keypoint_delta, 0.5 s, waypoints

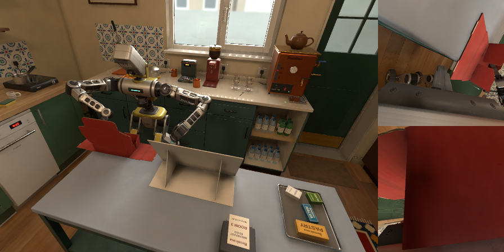R -549 742 909, -16 70 -70, 97 0 -23, 2. L -161 793 923, -66 74 -11, -74 -67 -3, 0. Base. Camera 800, 1 54 84, 100 -3 0

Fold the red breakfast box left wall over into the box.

R500510502502496497494496499 L459421499514513499516510494 B500500500
